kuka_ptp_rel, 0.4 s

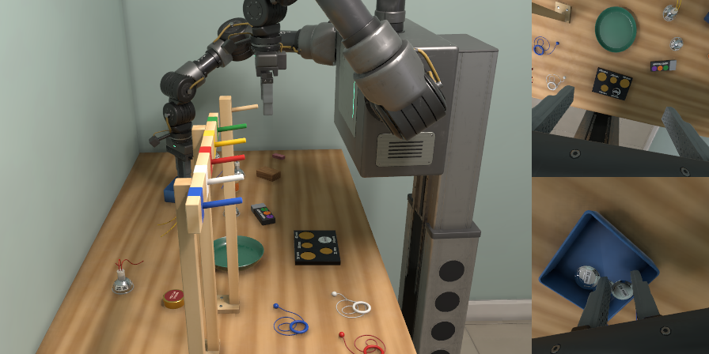R joints 90 40 -120 81 -61 4 -84, 560 -377 56, 0 0 -100, 61 -80 0, 26. L joints 144 -2 -103 120 -46 39 -139, 316 -23 394, 0 0 -100, 0 -100 0, 110. Torso joints 781. Base. Camera 373 1221 769, -4 -91 -41, -100 5 -2

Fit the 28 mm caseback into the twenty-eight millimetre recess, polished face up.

R: PTP_REL {A1 3.63, A2 1.18, A3 3.77, A4 18.49, A5 -5.51, A6 -4.93, A7 15.50}
R: GRIP(22.9)
L: PTP_REL {A1 -0.06, A2 -0.05, A3 -0.14, A4 -0.24, A5 -0.03, A6 0.10, A7 -0.24}
